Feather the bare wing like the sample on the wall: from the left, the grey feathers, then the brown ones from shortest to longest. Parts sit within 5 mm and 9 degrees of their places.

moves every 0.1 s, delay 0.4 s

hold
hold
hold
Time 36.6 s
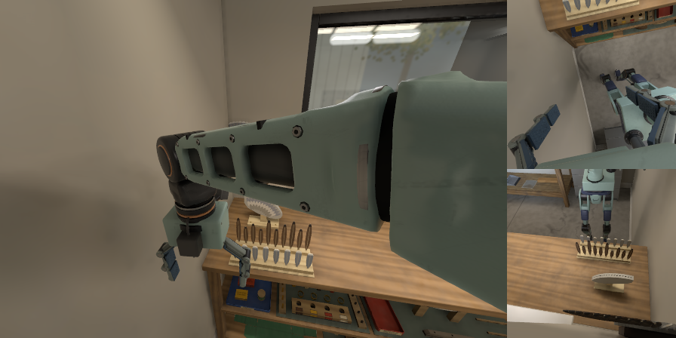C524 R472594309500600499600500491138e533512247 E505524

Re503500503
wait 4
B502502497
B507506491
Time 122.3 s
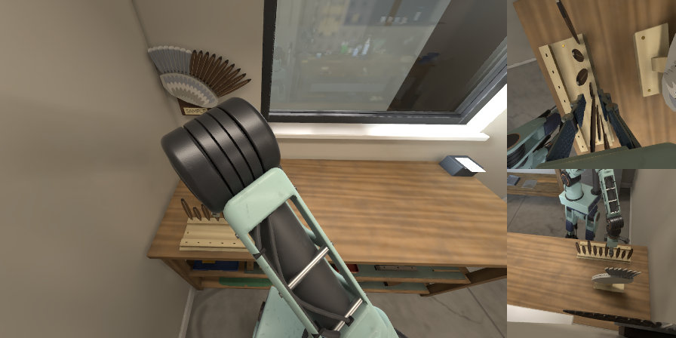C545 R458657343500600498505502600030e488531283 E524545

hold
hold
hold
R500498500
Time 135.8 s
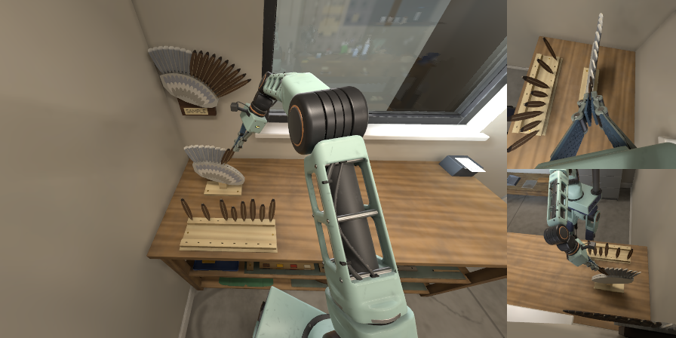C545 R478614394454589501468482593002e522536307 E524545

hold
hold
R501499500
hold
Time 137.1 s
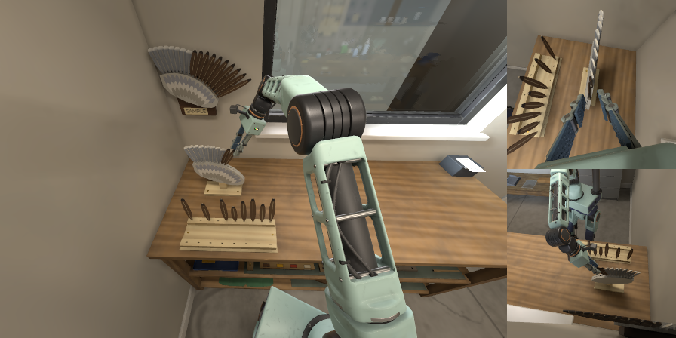C545 R478616394454589501468482593030e523536307 E524545

R495511454495511487500
R495512458495512486500
R495513460496512486500
R495514460496513487500
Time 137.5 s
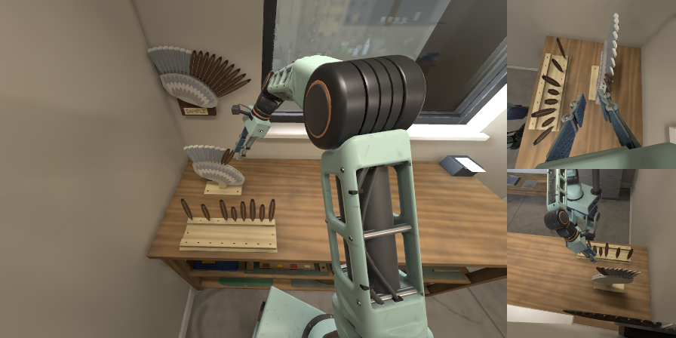C545 R482611378457590503472484595030e523522293 E524545

R495516461495513487500
R496525466496511488500
R496535472496508490500
R498543484498505495500e480509508
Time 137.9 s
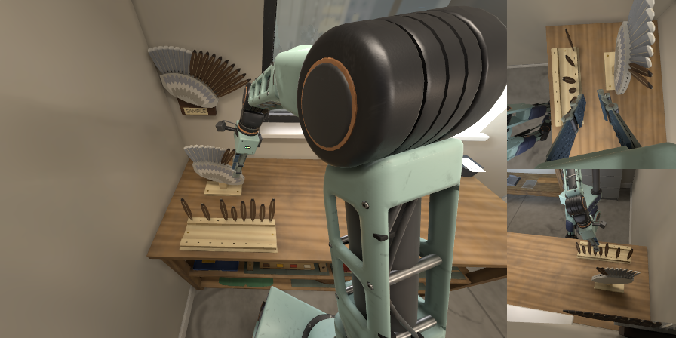C545 R480617359476597503487494599030e517515279 E524545

R499548495499502498500e481513515
R500544500e486515518
R500538500e489514517
R500528500
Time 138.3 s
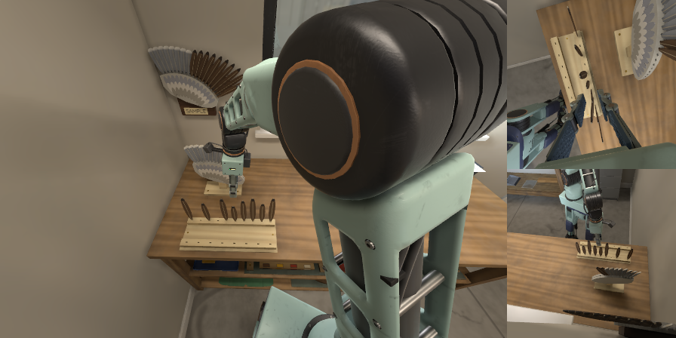C545 R478627344493600500503500600030e511514274 E524545

R500521500
R500511500
R500503500
hold
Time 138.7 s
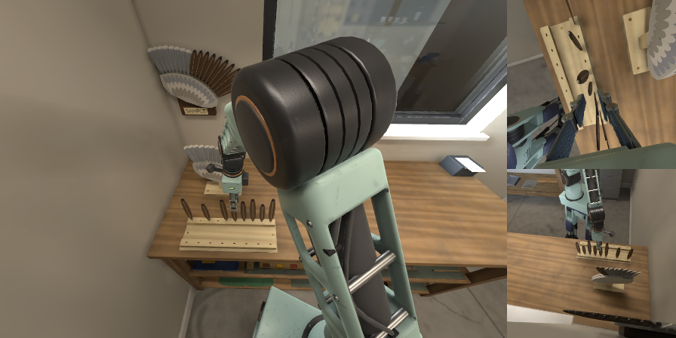C545 R477646343495600499505501600030e505520280 E524545

hold
R499499501500500500488
R499499501500499500470
hold
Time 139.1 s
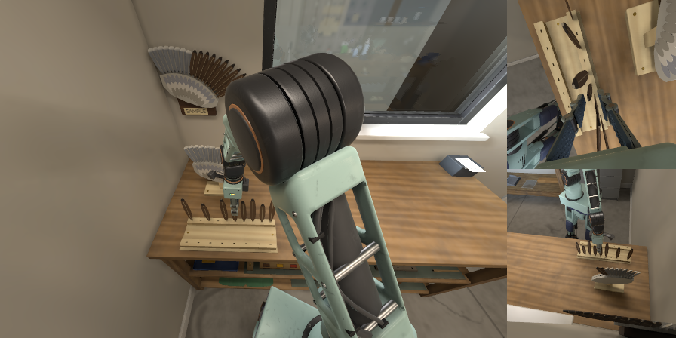C545 R478652343495600499505501600030e503522283 E524545

hold
hold
hold
hold
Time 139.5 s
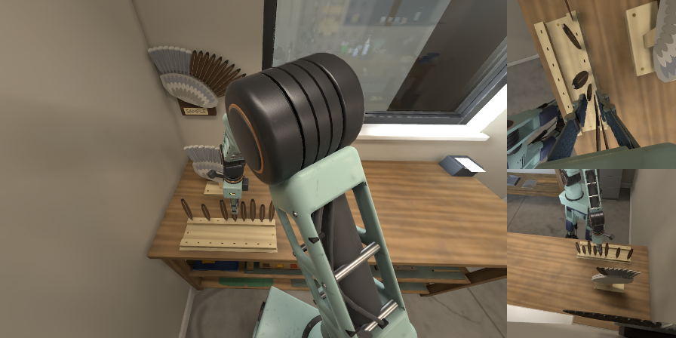C545 R477652343495600499505501600023e503522283 E524545

R499499500
R499492500
R500483501
R501474508
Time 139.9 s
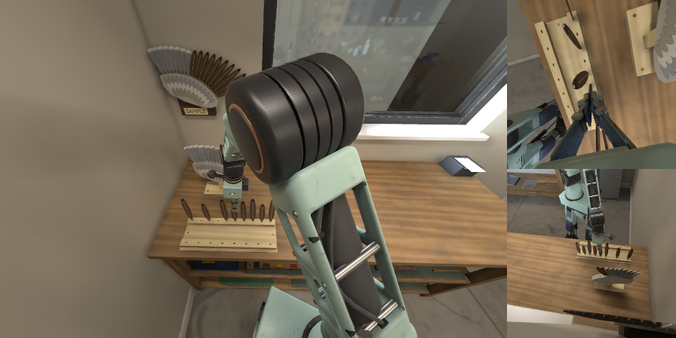C545 R477652343495600499504501600002e503522283 E524545

R502468516
R502466526500500501500
R503467533500499503500
R507470536501495506500
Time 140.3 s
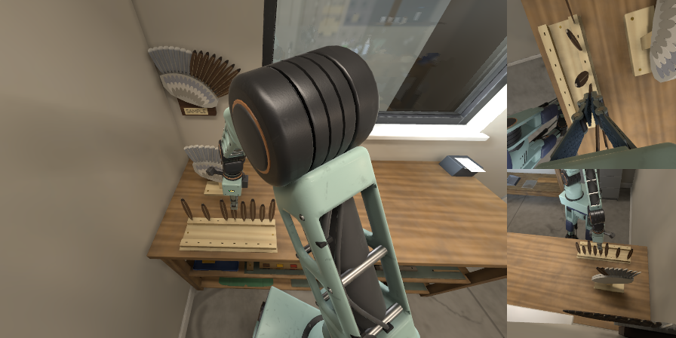C545 R477647343495600499504501600002e504521282 E524545

R511473535503492510500e518500511
R513478530504491513500e521499510
R514481527504490514500
R514483525504490514500
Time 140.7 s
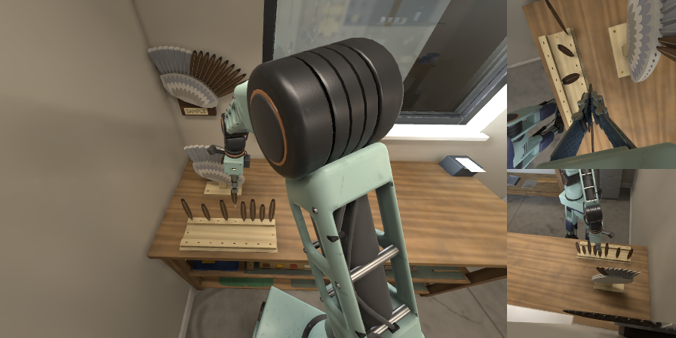C545 R478632355492600500502501600002e508520282 E524545

R513484525503491514500
R512483525503491514500
R512483525503490513500
R512484526504490513500
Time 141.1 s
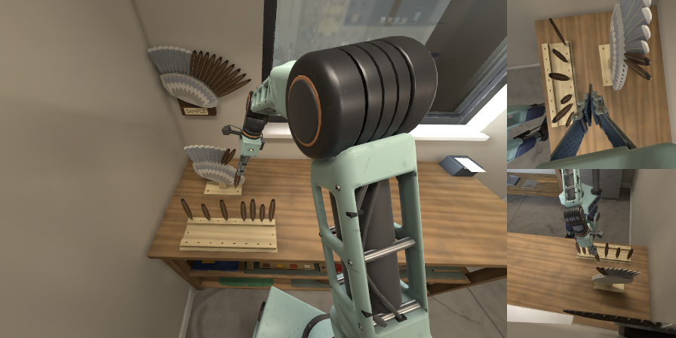C545 R484623368473596502488494599002e517520287 E524545

R508486527504491513500
R499490530502494510500
R490496530501496506500
R486503521
